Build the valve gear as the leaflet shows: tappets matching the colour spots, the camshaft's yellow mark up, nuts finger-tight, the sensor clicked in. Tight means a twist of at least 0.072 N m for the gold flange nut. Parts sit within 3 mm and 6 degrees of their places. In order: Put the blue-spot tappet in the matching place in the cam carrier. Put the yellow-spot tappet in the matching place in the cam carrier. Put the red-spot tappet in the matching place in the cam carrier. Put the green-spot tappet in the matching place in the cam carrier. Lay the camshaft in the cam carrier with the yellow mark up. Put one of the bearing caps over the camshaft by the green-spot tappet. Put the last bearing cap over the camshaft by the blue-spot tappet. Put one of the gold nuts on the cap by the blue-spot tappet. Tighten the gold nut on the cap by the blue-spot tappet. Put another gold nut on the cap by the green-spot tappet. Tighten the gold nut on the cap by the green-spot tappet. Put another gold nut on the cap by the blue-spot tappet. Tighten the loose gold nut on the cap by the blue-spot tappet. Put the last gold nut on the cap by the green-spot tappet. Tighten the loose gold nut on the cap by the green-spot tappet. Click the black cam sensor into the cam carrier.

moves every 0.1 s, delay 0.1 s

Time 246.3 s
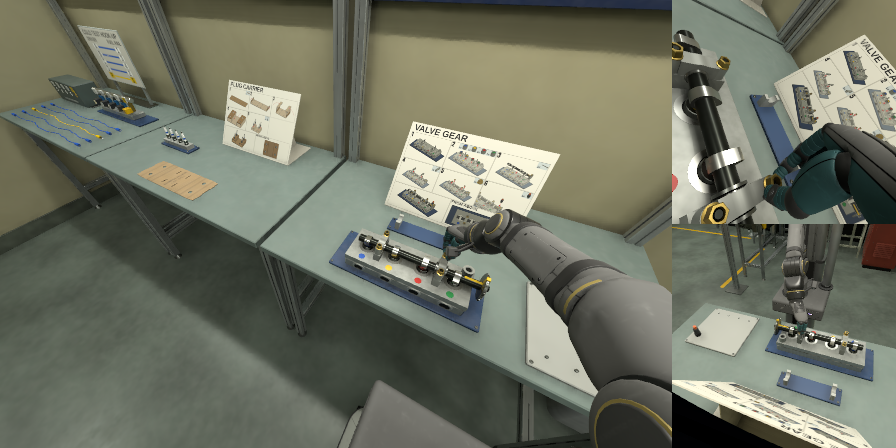C545 R569627343500600498510502600001t513530604i513551605m505537553e551553246

R501500501500551499500
R501499501500554499500
R502499501500561498500
R502499501501568498500
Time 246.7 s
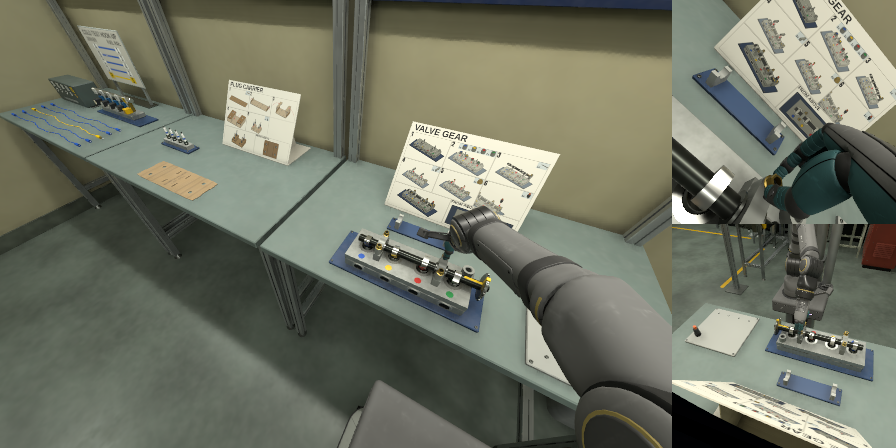C545 R569627343498600499561502579001t513530604i513551605m505537553e550554247

R502499501500573498500
R502499501500572498500
R502499501499564498500
R501499500499550498500t502509498i501492498m500501500
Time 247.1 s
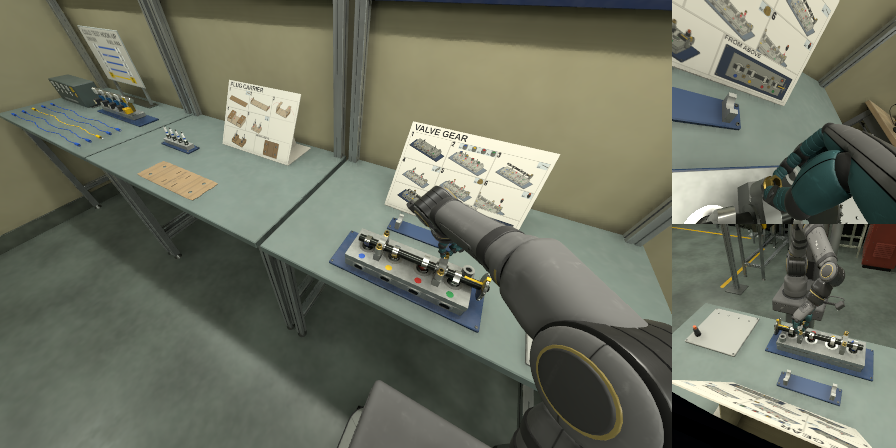C545 R569627343498600500599502516002t512529604i513550605m505537553e551558261

R501499500499525499500t501503499i500498499m500501500
R502499500499497499500t501500500i500501500m500499500
R502499500500467500500t501499500i500502500m500499500
R502499500500445500500t501499500i500502500
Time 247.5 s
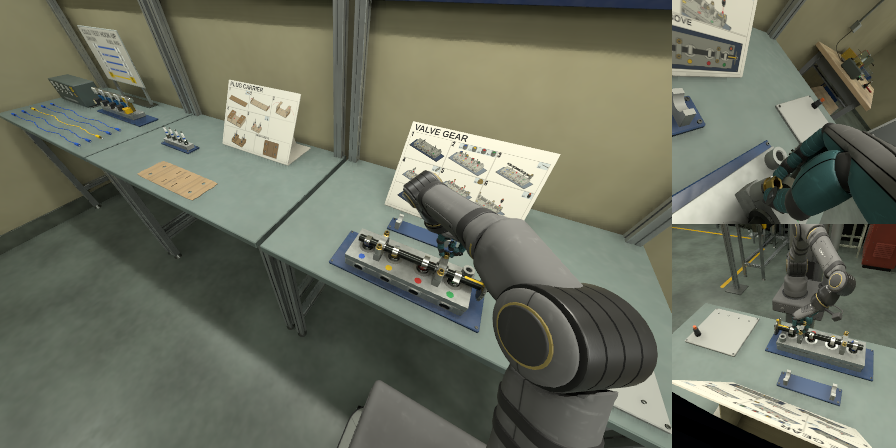C545 R569627343500600500597500478004t512528604i513551605m505537553e551563270

R501499499500432500500t501498500i500503500
R501500499500428500500i500502500
R500500499500430500500t500499499
R500500499500434500500
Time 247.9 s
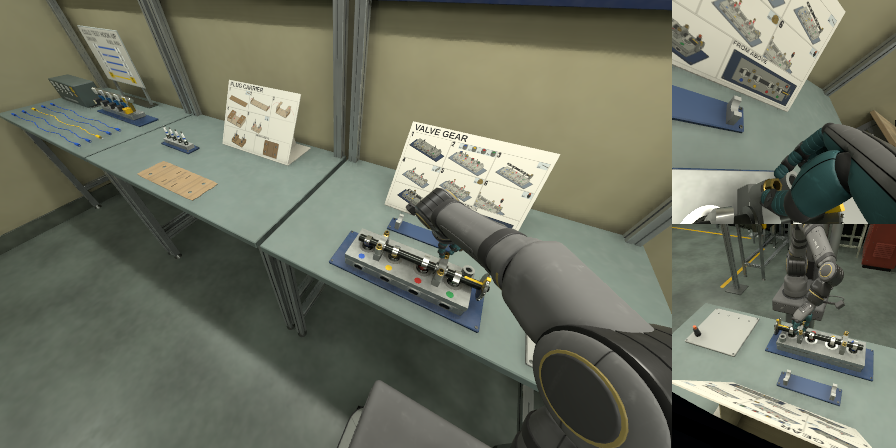C545 R569627343499600500591501542007t513525604i513553605m505536553e551556255

R501499499500440500500m500500501
R502499500501445500500t500499500i500501500m500500504
R503498501501450501500t500498501i500502500m500500505
R503499501501451501500m500500505
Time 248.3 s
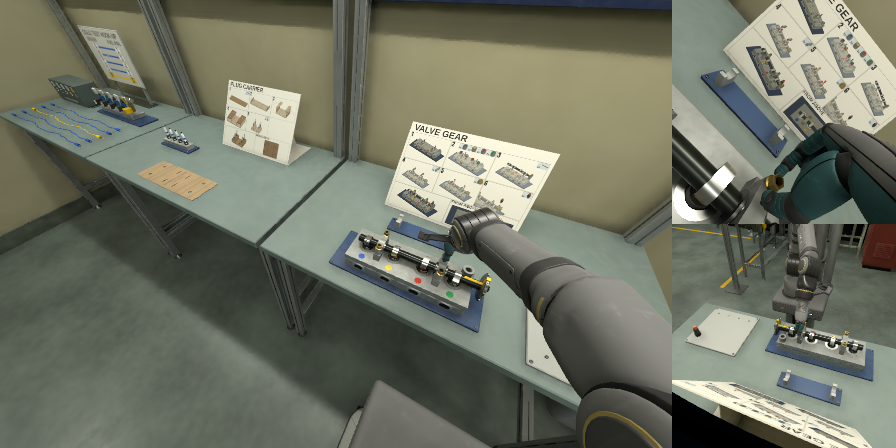C545 R569627343500600498543502590008t513525603i513554605m505536554e550553245

R502498501501449501500m500501503
R501498502502446501500m500500502
R500498502502440501500m500500502
R500498502502434502500i499500500
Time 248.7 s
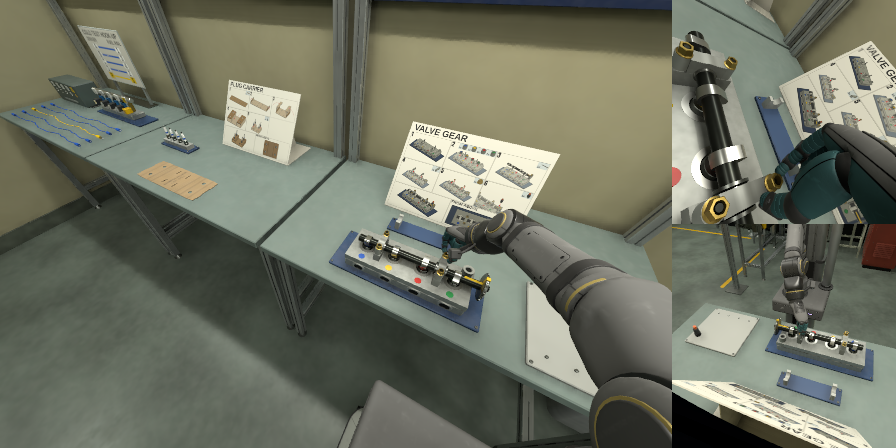C545 R569627342501600498489502599011t513523604i513556605m505537559e553554247

R500499501501428502500m500500502
R501499501501426502500t500501500i499501500m500500502
R502500500500438501500t500505500i500496500
R502500499500457501500
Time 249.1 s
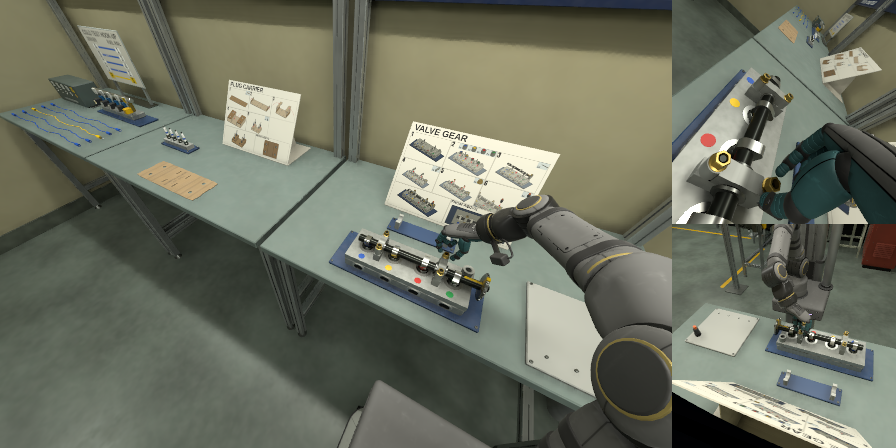C545 R569627343501600500432501573011t513523604i513556605m506536561e565559257

R501501499500477501500t500505500
Rt500504500i500496500
R501500500500497500500i500496500
Rt500502499i500499499
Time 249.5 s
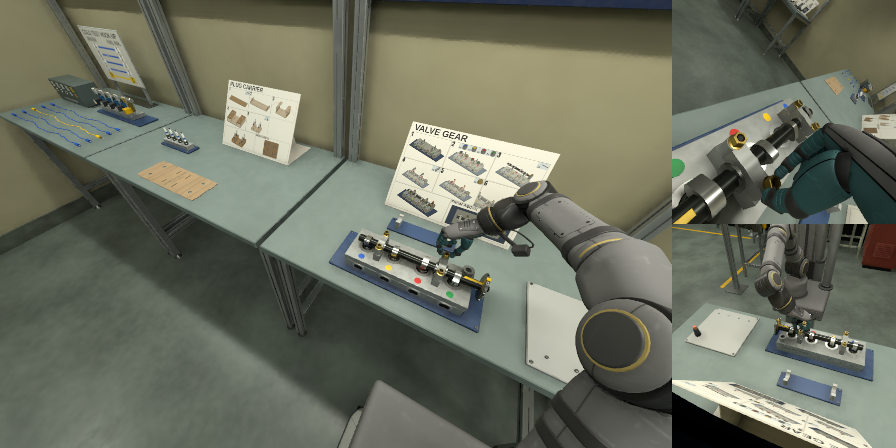C545 R569627343500600500405499532004t513528605i513552605m506536562e571565265

Rt501507498i501494498m500500499
Rt501512496i502489496m500500497
R501500499500507500500t501513496i502488496
R500500500500527500500i502488496m500500497
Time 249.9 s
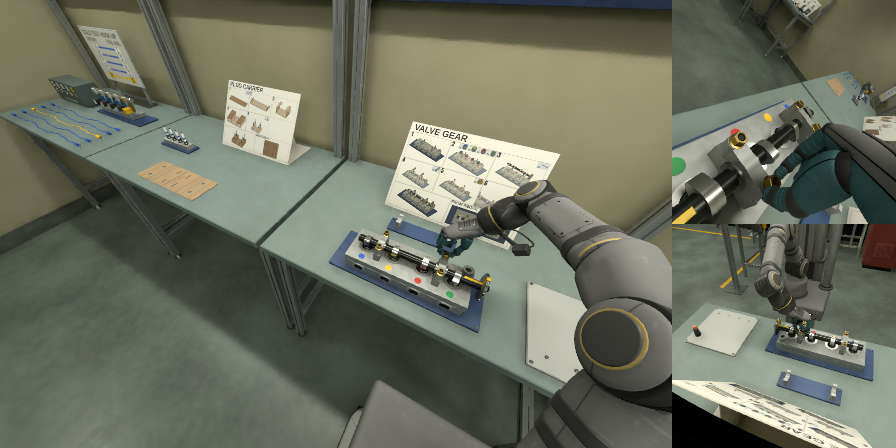C545 R569627343500600500405500532002t513529604i513551605m506536561e571565265

R500499500499549500500m500500497
R500499500499565500500t501507498i501493498
R500500499500571500500t501505498i500496499m500500497
R501500499500570500500t502508498i501495499
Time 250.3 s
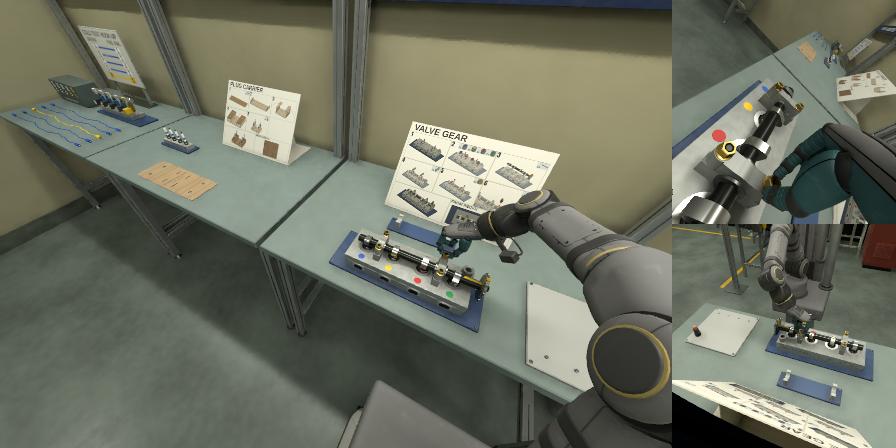C545 R569627343500600499420500560002t512529604i513550605m506537558e565559257

R501500499500566499500t502510497i501493498m500500497
R501500500500560499500t502511497i501491497
R500500500501555499500t502511496i502489496
R500500500501551499500t501512496i502488496m500501499
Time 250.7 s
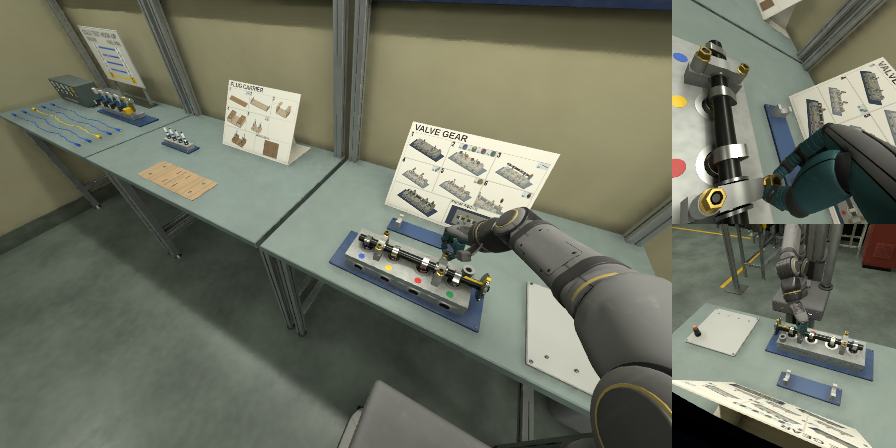C545 R569627343500600498492502600001t513530604i513551605m506537554e553554247

R500500501501550499500m500501499
R500500501501551499500
R501499501501553499500t502511496
R502499501501559498500
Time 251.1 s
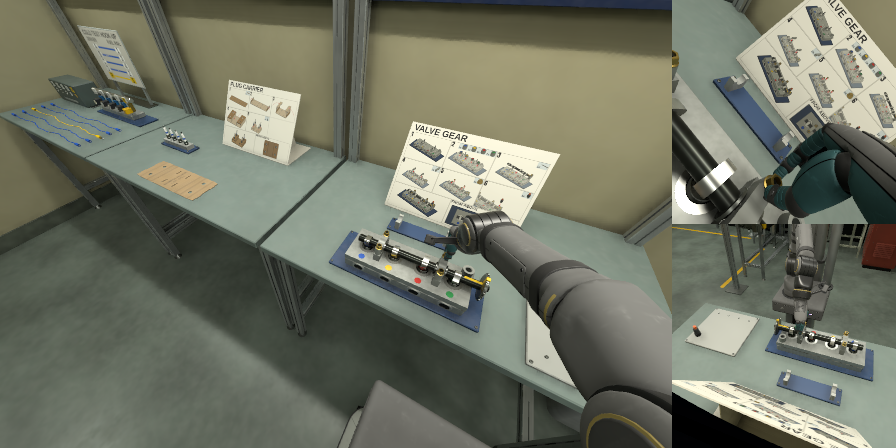C545 R569627343499600499546502589001t512530604i513551605m506537553e550553245

R502499502500566498500
R502499502500571498500
R502499501500573498500
R501499501499567498500
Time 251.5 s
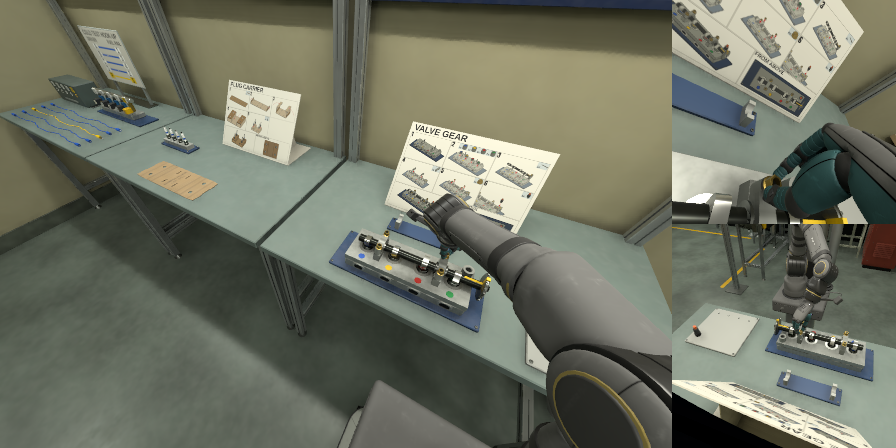C545 R569627343498600500592502539002t512529604i513550605m506538553e550556255

R501499501499555498500t502511497i501492497
R501499500499530499500t501504499i500497499
R501499500499503499500t501500500i500501500
R502499500499472500500t501499500i500501500
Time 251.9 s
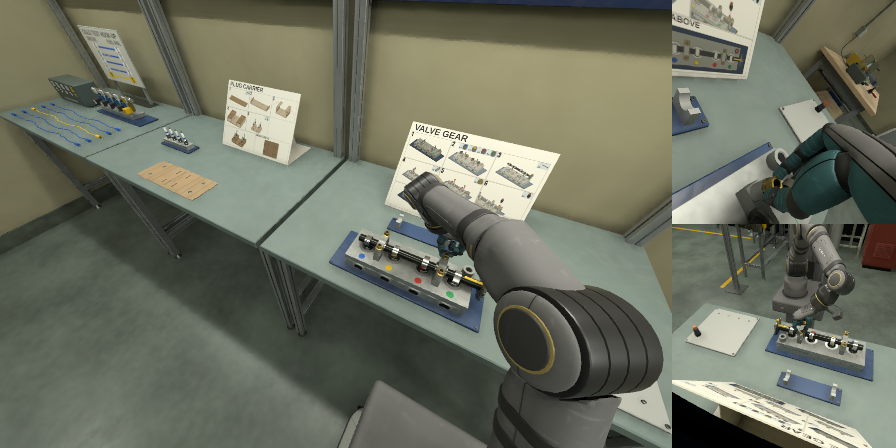C545 R569627343499600500598501480002t511529604i513550605m506537553e551563270

R502499500500448500500t501498500i500502500
R501500499500434500500t501498500i500503500
R501500499500428500500t501497500
R500500499500429500500
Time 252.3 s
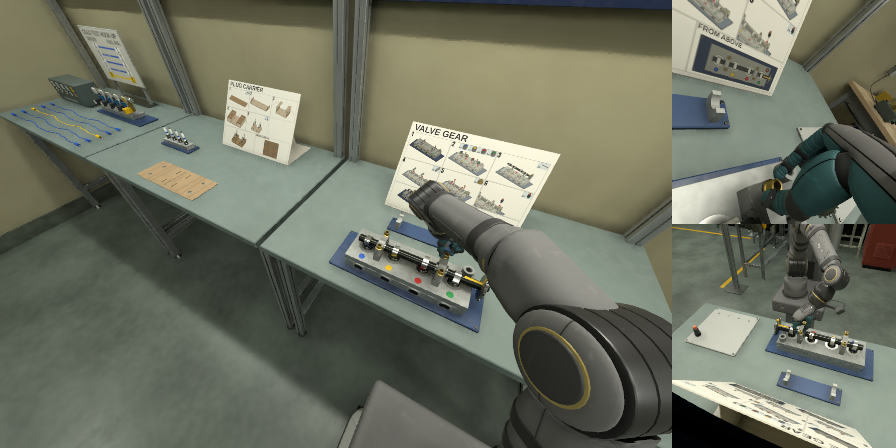C545 R569627343499600500600501509006t512526605i513552605m506537553e550558260

R500500499500433500500t500498499
R500499499501439500500t500499500i500501500m500499503
R501498500501445500500t500499500m500499506
R503498500501449500500i499502500m500499506
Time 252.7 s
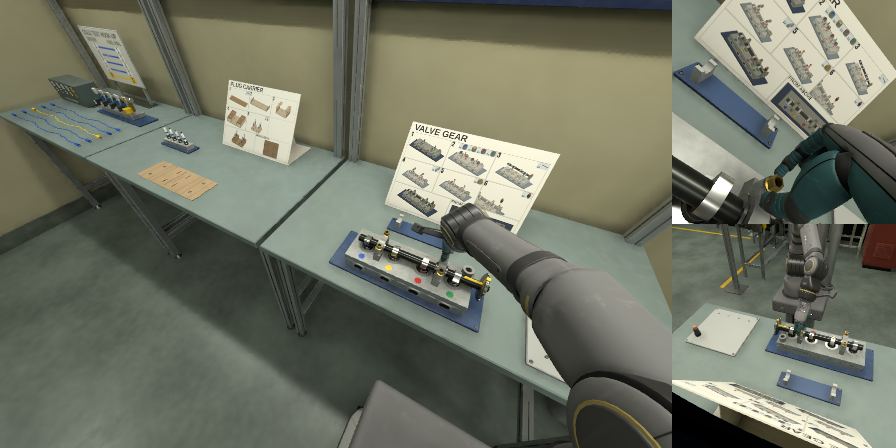C545 R569627343499600498559502581010t512523604i513554605m506537554e550553247

R503498501501451500500
R503499501501449501500i500501500m499500504
R501499502502447501500m500500502
R500499502501441502500m500500502
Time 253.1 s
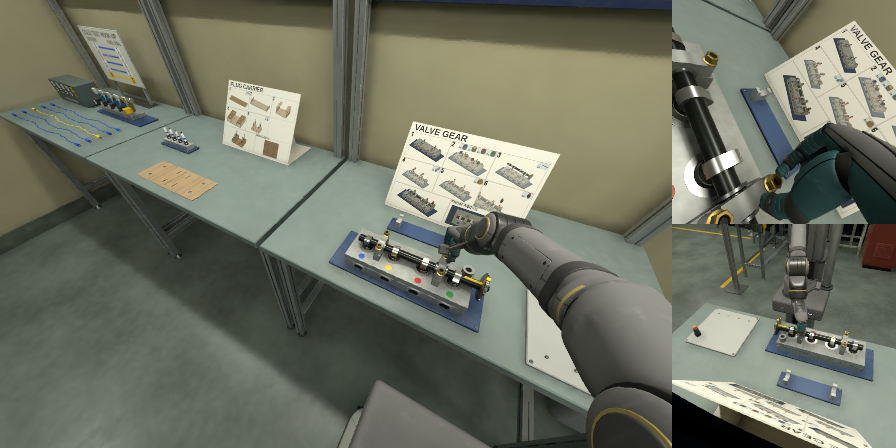C545 R569627342501600498507502600011t512523604i513556605m506536560e551553246

R500498502501435502500e537513529
R500498502501429502500m500501501
R501498501501426502500
R502499500501435502500t501505500i500496500
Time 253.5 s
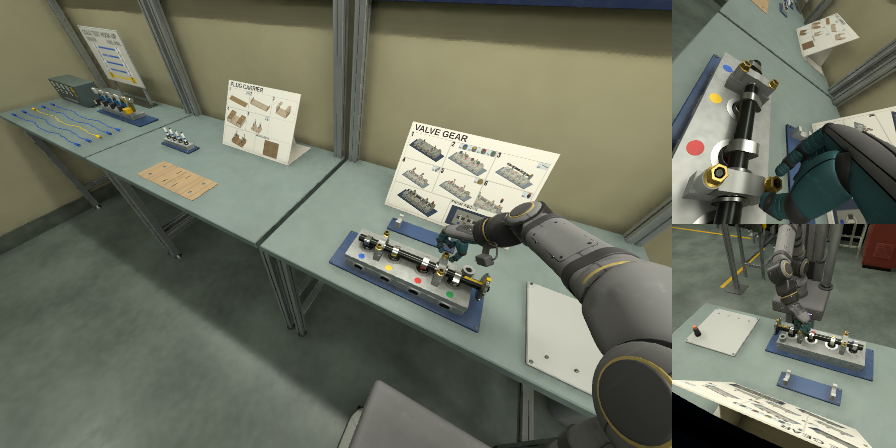C545 R569627343501600499451502587011t512523604i513556605m506536561e561557253

R502501499500453501500
R502501499500473501500
Rt500504500i500496500
Rt500504500i500496500
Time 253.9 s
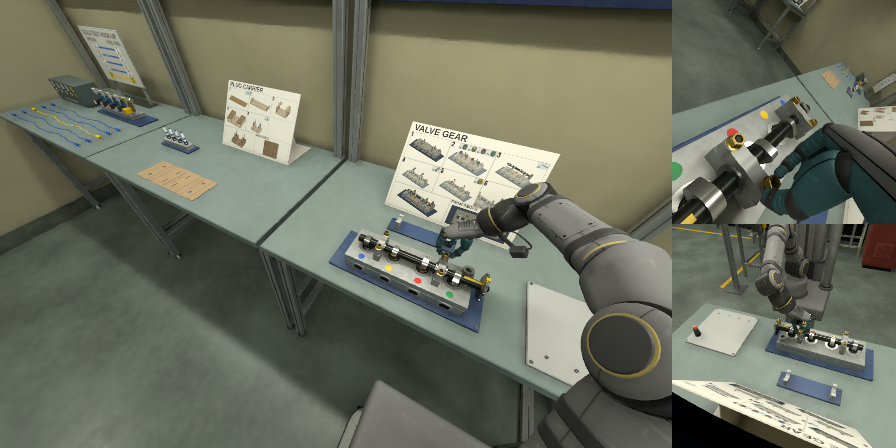C545 R569627343500600500406500535006t513527604i513553605m506537562e571564264

Rt500504500i500501500
Rt501504499i501496499
Rt501508497i502490497m500500498
Rt501512495i502486495m500500497
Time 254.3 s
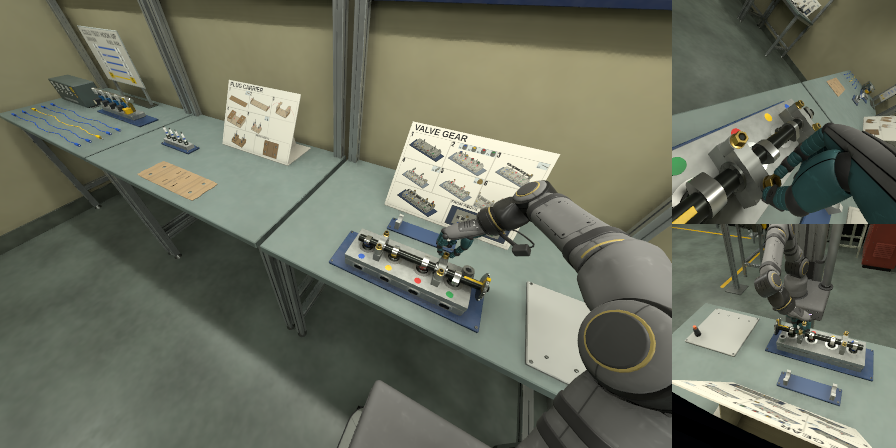C545 R569627343500600500405500532003t513529605i513553605m506537562e572565264

hold
Rt502513496i502487496m500500497
R500499500
Rm500500497
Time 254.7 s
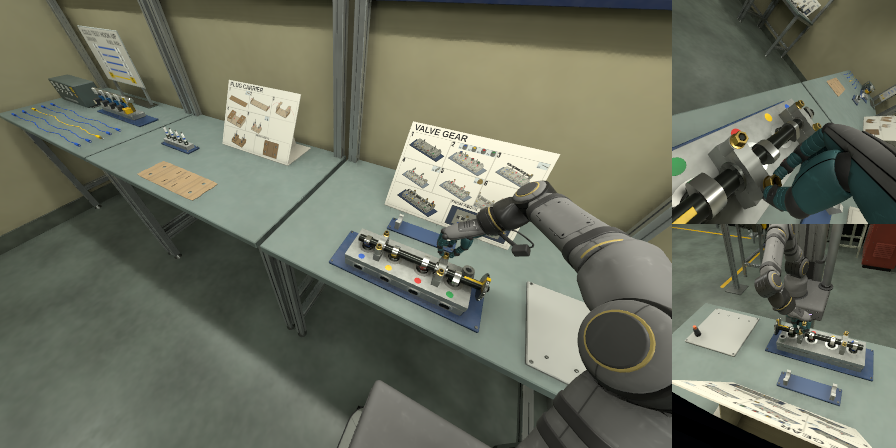C545 R569627343500600500405500532002t513530604i513551605m506537559e572565264

hold
hold
R499500499500522500500m500500498
R499500499500545500500
R500500499500565500500
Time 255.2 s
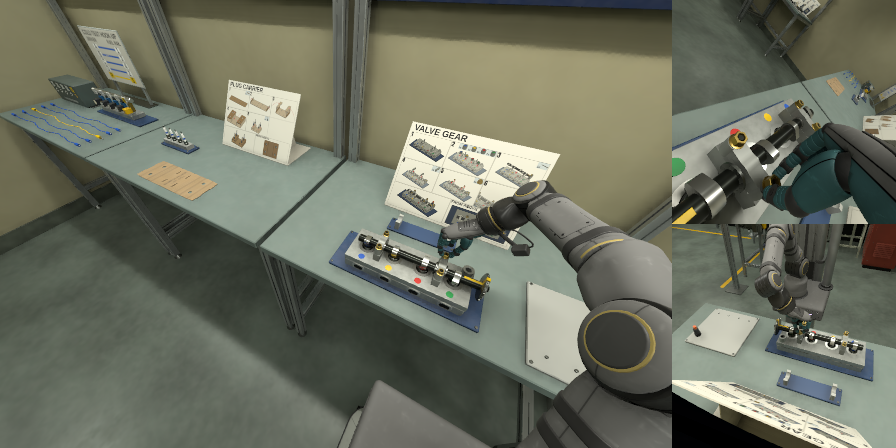C545 R569627343500600500405500532002t513529604i514550605m506537556e571565264

R500500499500572500500m500500498
R500500499500571500500
R500500499500568500500
R500500499500562500500
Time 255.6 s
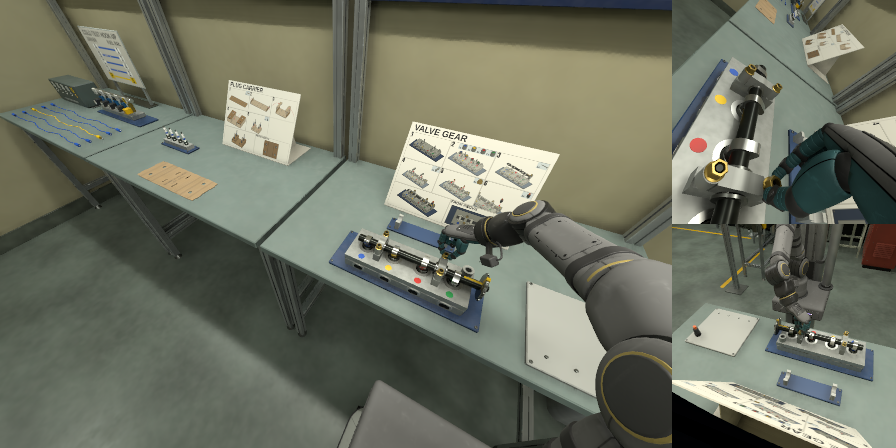C545 R569627343500600499454501589002t512529604i514550605m506537554e559556251

R501500500500556500500
R500500500501551499500
R500500500501549499500
R500500500501550499500
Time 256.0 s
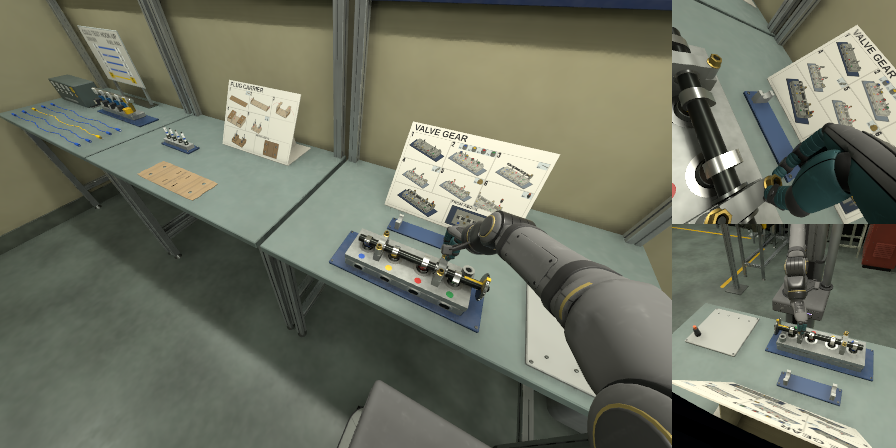C545 R569627343499600498517502599001t512530604i514551605m506537553e551553245

R501500501501552499500
R501500501501557499500t504512496i501487495m500501499
R501499501501564498500
R501499501500570498500
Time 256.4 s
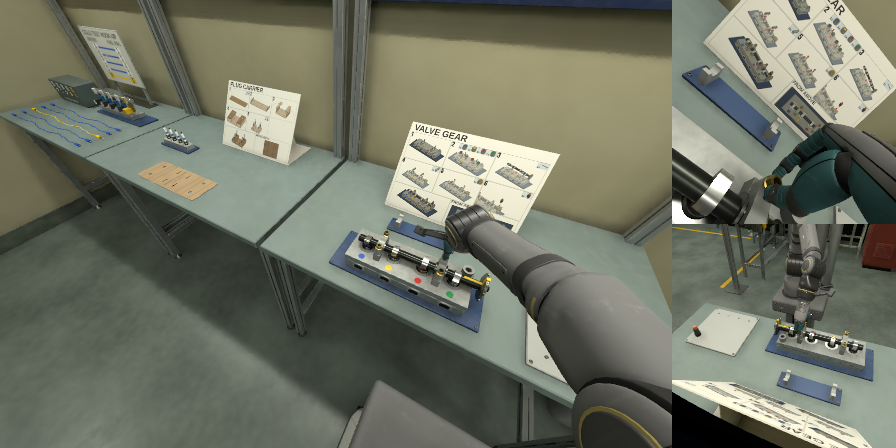C545 R569627343498600499567502574001t513530604i514551606m506537553e550554248

R501499501500574498500
R501499501500569498500
R501499501500560498500i502489496
R501499501500538498500t501506498i501495498
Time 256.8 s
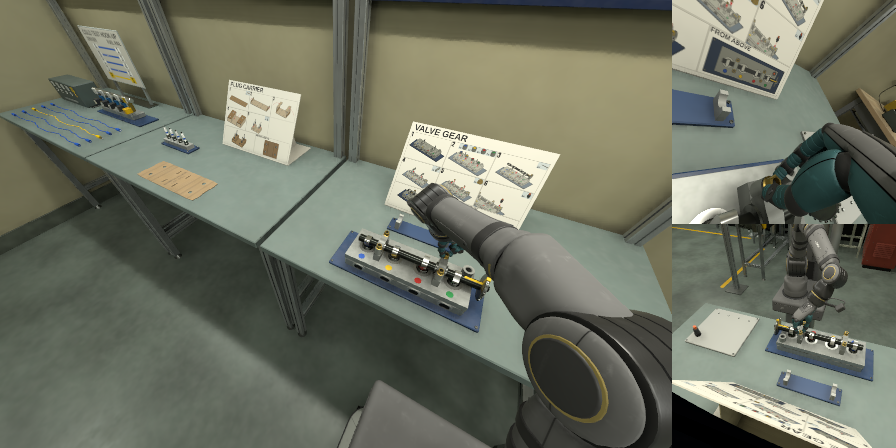C545 R569627343499600500600501507002t514530605i513550605m506538552e551559263

R501500500500512499500t501500500i500501500
R502499500500481500500t501499500
R502499500500455500500t501499500i500501500
R502499500500437500500t501498500i500502500
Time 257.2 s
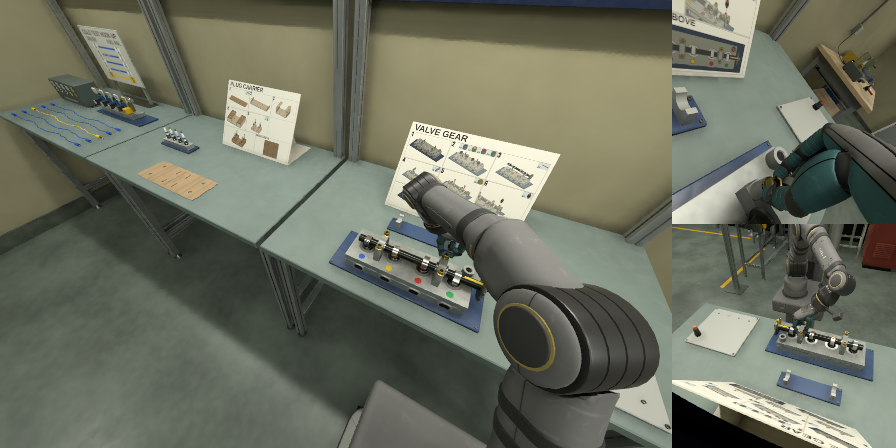C545 R569627343500600500598500481004t514528605i513552605m506538552e551562269

R501500499500429500500t500497500i500503500
R500500499500429500500t499495499i500503500m500500502
R500500499500432500500m500499507
R500499499500437501500t499497500i500502500
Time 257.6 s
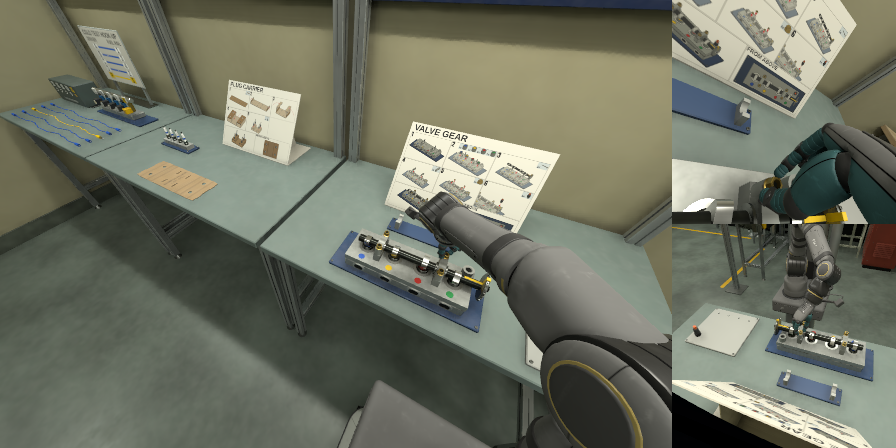C545 R569627343499600499586501551009t514525605i513554605m506538553e550555253

R501499500501443501500t499499500m500499503
R502498501502448501500m499500502
R503498501502451500500m499500502
R503498501502451500500
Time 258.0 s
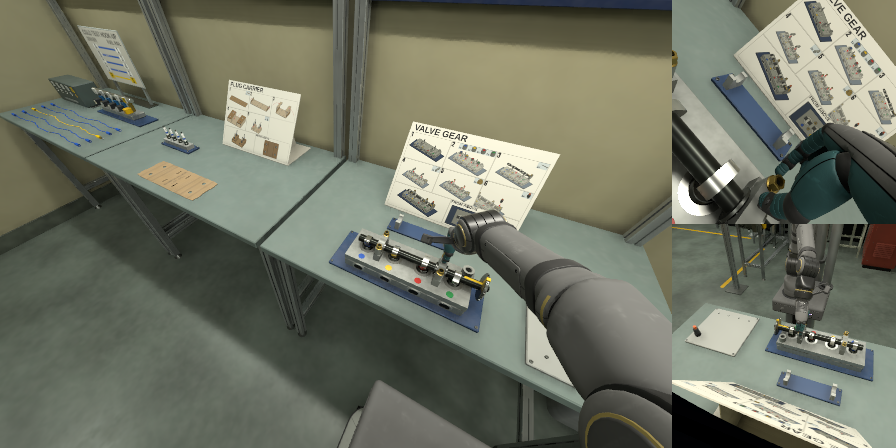C545 R568627342499600498536502593012t513522604i513556605m506537558e550553245

R502498502501448501500m500500502
R501499502501444501500m500500502
R500498502501436502500
R500498502502430502500
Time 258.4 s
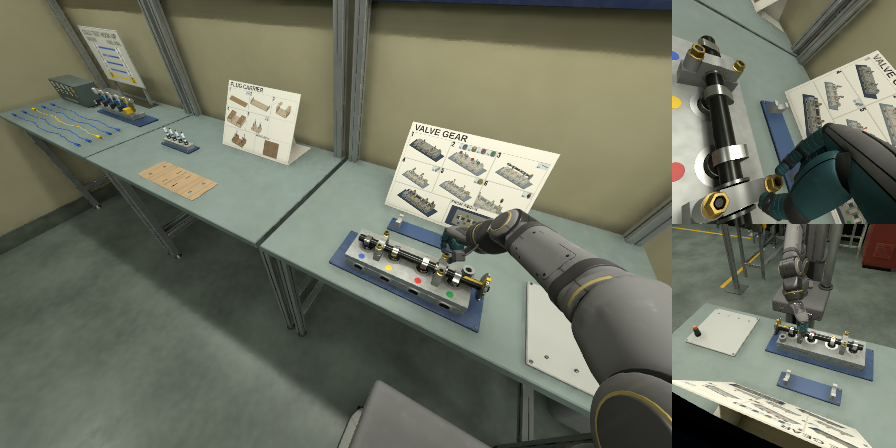C545 R569627342501600498490502599012t513522604i513556605m505537561e554554248

R501499501501426502500m500500501
R501499500501430502500t500503500i500497500
R502500499500448501500t500504500i500496500
R502501499500467501500i500496500
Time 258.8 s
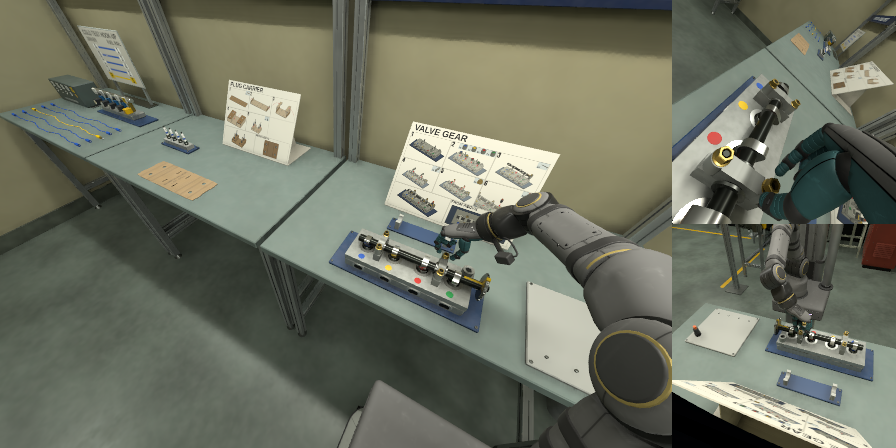C545 R569627343500600500418500557011t513523604i513556605m505537562e566560259

Rt500504500i500495500
Ri500495500
Rt499503500i500495500
Rt499500500i500498499
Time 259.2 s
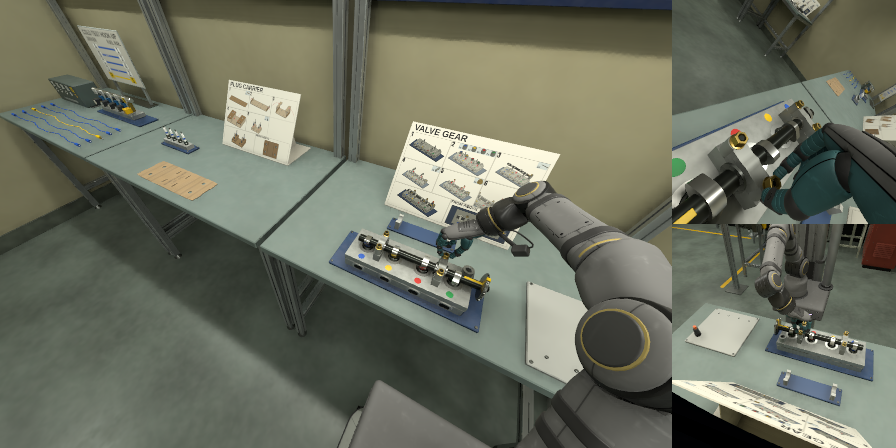C545 R569627343500600500405500532004t513527604i513551606m505537562e571565265

Rt500505499i501494498m500500499
Rt501510497i502489496m500500497
R500500500500516500500t501513495i502487495
R500499500500539500500t502512496m500500497
R500499499500559499500t502513496i502487495m500500497
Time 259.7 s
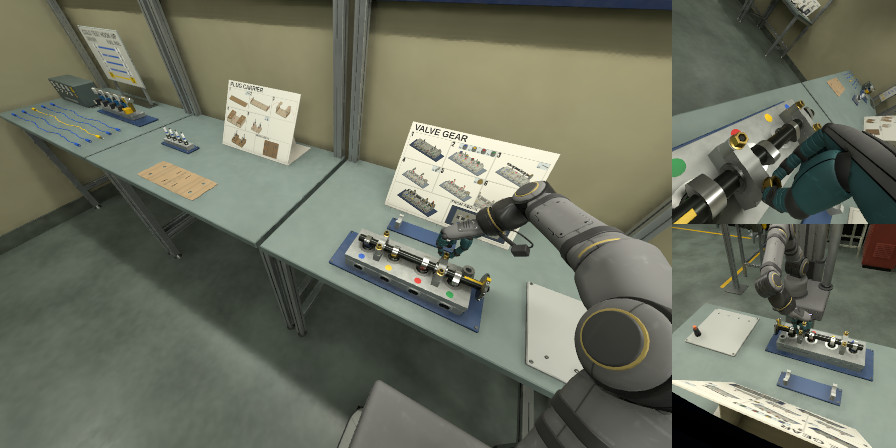C545 R569627343500600500406500534002t513528604i513549605m505537560e571565264

R501499499500570499500
R501500499500571500500i502488496m500500497
R501500499500568500500
R501500499500563500500
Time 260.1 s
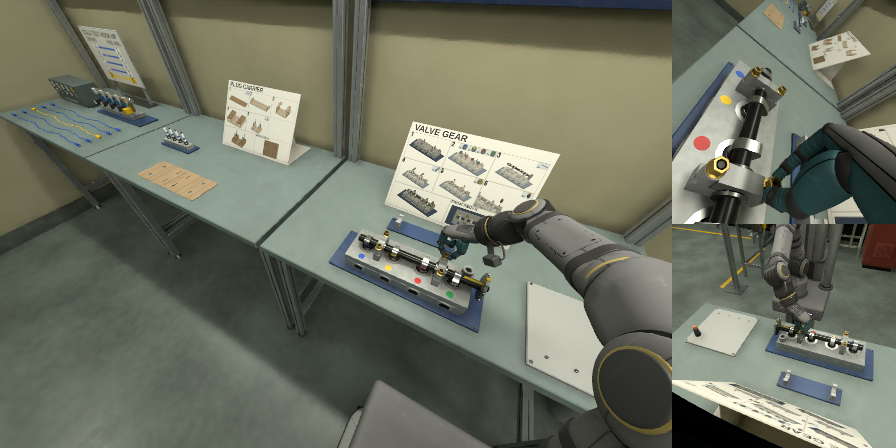C545 R569627343500600499441501581002t513528604i513549605m505537558e559556252

R501500499500557499500t502512496i502486495m500500498
R500500500501552499500
R500500500501549499500
R500500500501549499500m500501498
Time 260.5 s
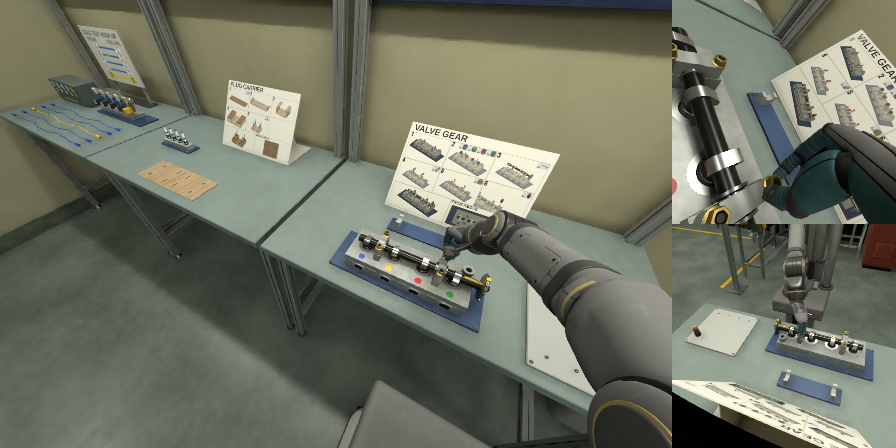C545 R569627343500600498513502599001t513530604i513550605m505537555e551553245

R500500500501551499500
R501499500501555499500
R501499501500562498500
R501499501500569498500
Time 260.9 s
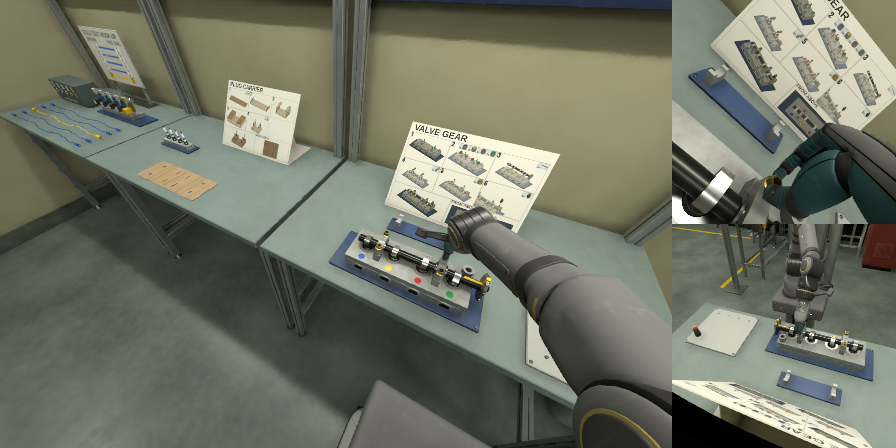C545 R569627343499600499563502578002t513530604i513550606m505538553e550554247

R501499501500573498500
R501499500500571498500
R500499500500563498500
R500499500499546498500t501508498i501492498
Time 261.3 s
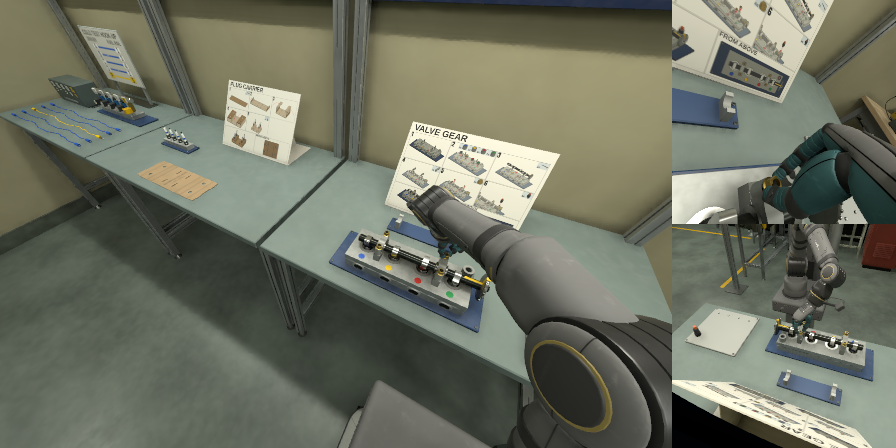C545 R569627343499600500599501512002t513529604i513549605m505538553e551558262

R500499500499519499500t500502500i500499500
R501499500499490500500t500499500i500501500
R501499500500462500500t501499500i500501500
R501500500500442500500t501498499i500502499
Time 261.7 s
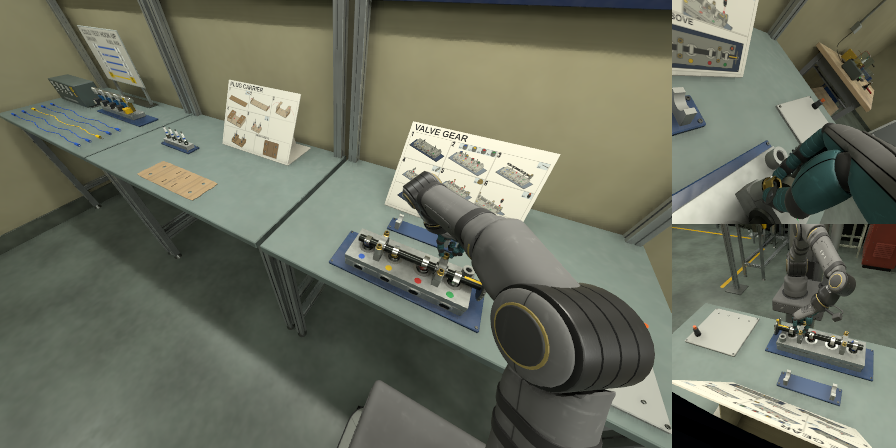C545 R569627343500600500598500479004t512528605i513551606m505538553e550563269

R501500499500431500500t501498500i500502500
R500500499500428500500t500495500i500505500m500499502
R500499498500431500500m500499503
R500499499500435501500t500498500m500499506
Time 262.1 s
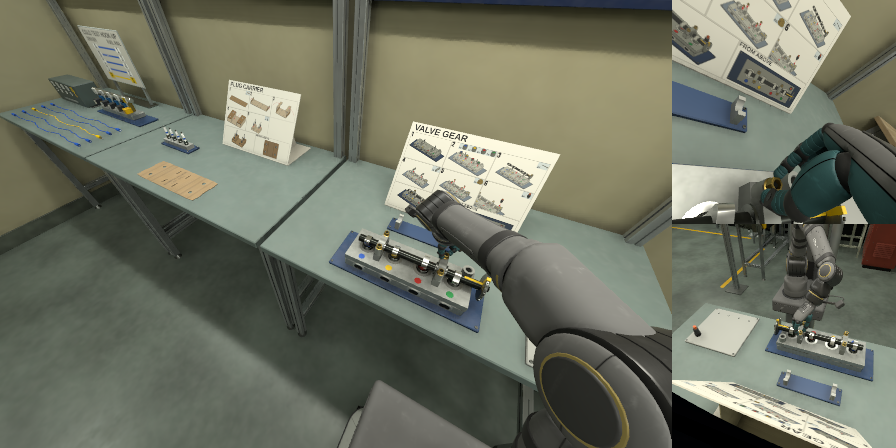C545 R569627343499600499589501545008t513525604i513553606m505538553e550555255

R501499499501441501500m500500504
R502499501501447501500m500500502
R503498501502451500500m500500502
R503498501502451500500
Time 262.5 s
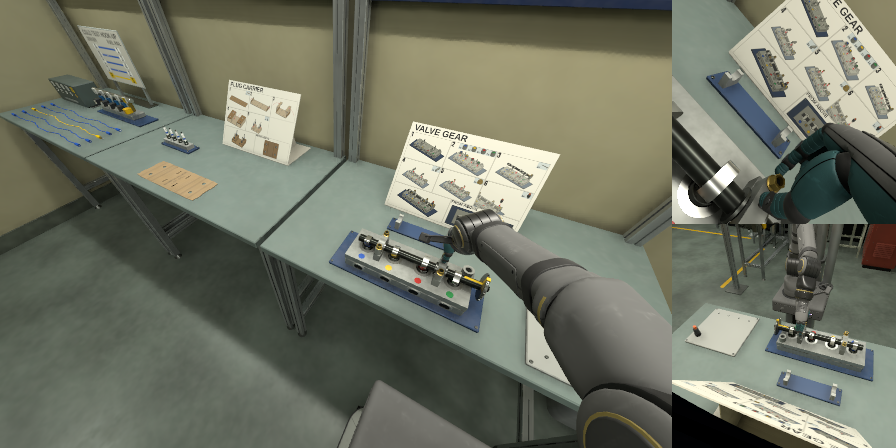C545 R568628342499600498540502592011t513523604i513557606m505537558e550553245

R502498502502448501500m500500502
R501498502502445501500m500500502
R501498502501439501500m500500502
R500499502501432501500m500500502e541516532
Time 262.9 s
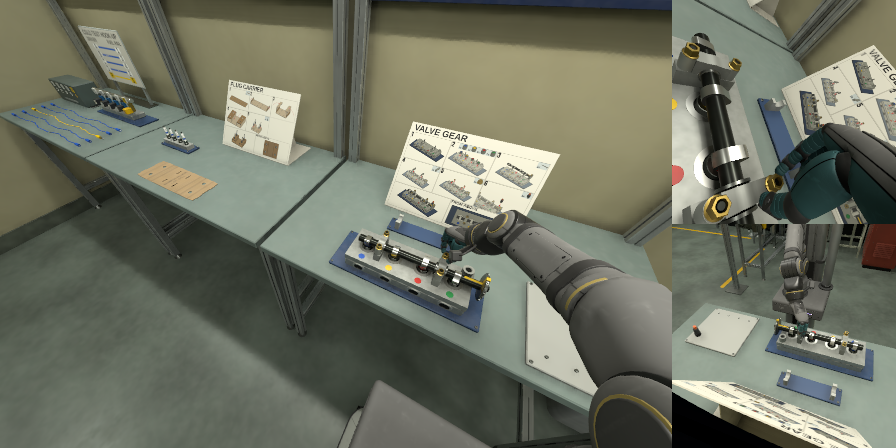C545 R569627342501600499486502599011t513523604i513557606m505537560e553554247

R500499501501427502500
R501499500501427502500t500502500i500496499
R502499499500442502500t500504500i500494499
R502500499500461501500i500494500
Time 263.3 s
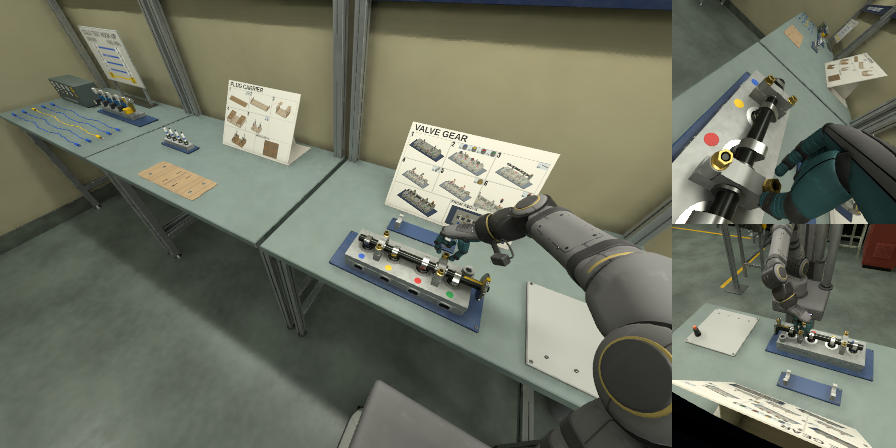C545 R568627343501600500422501562011t513523604i513556606m505537562e566560258

R502501499499480500500t499504500
Rt499504500i500496500
Rt499500500i500498500
Rt501504499i501493498
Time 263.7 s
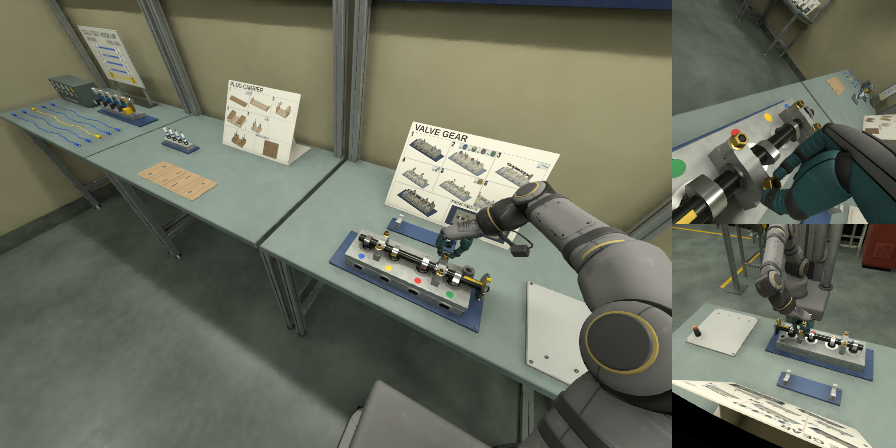C545 R569627343500600500405500532004t513527605i513551606m505537562e572565264

R501500500t502509497i502489496m500500497
Rt502511496i502488495
R501500500500510500500t501508498i501491497
R501499500500532500500m500500497
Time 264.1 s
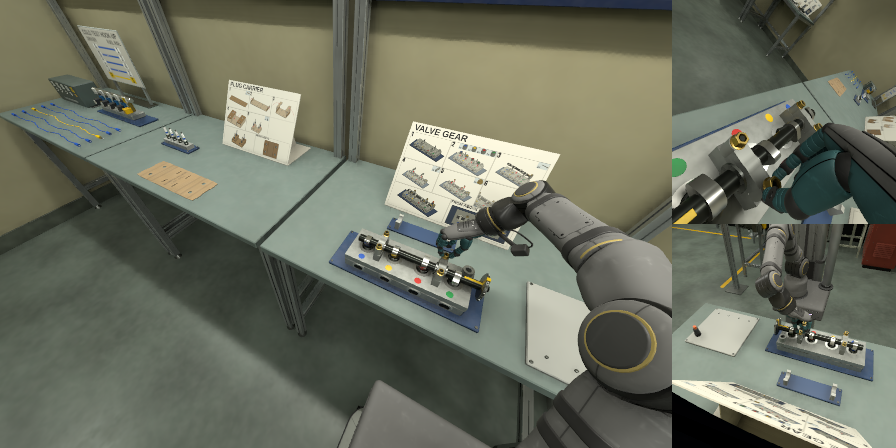C545 R569627343500600499405500532002t513528604i513549605m505537560e572565265

R501499500500554500500t501508498
R501499500500568500500i502491497m500500497
R501500499501571500500t501509497i502490497m500500497
R501500499501569500500t501511496i502489496
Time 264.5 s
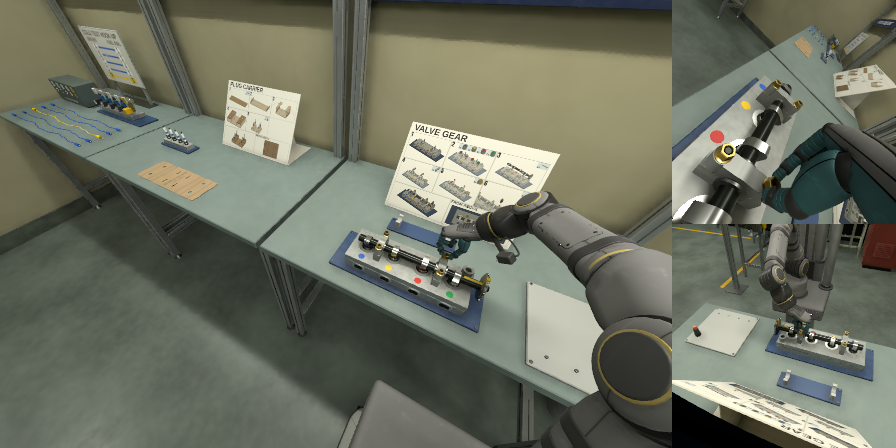C545 R569627343500600499429501570003t513528604i513549605m505537557e565559256

R501500499500565499500t502512496i502488495m500500498
R501500499500558499500m500500498
R500500499500552499500
R500500500501548500500m500501498
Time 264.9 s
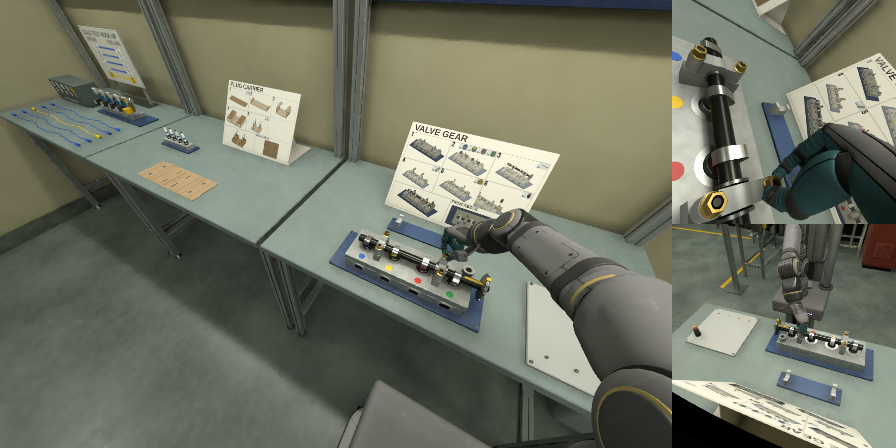C545 R569627343500600498495502600002t513529604i514550605m506537554e553554247

R500500500501548500500
R500500500501550499500
R501499500500554498500
R501499501500560498500
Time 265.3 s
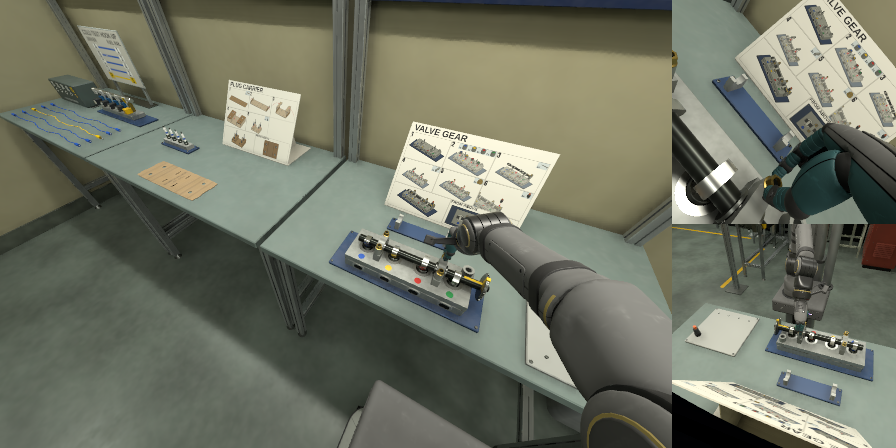C545 R569628343498600499541501591002t513529604i514550605m506538553e550553245

R501499501500567498500
R501499501500572498500
R501499501500573498500
R501499500499566498500
